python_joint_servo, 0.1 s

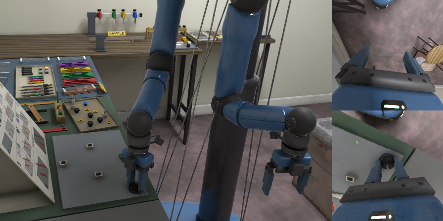R joints -52 28 55 0 -83 28, 398 188 832, 0 0 -100, -41 91 0, 37. L joints 90 -10 123 0 -113 -20, 80 498 938, 0 0 -100, -94 34 0, 94. Torso joints 771. Base. Camera 835 1076 1604, -46 -77 -45, -88 48 7
right.servo_j([-0.904, 0.488, 0.958, 0.000, -1.442, 0.481])
right.gripper.move(0.037)
left.servo_j([1.570, -0.168, 2.142, 0.000, -1.974, -0.351])
left.gripper.move(0.094)
torso.move(0.771)
base.move(0.000, 0.000, 0.000)

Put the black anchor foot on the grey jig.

right.servo_j([-0.903, 0.487, 0.955, 0.000, -1.442, 0.481])
right.gripper.move(0.052)
left.servo_j([1.569, -0.167, 2.142, -0.001, -1.974, -0.350])
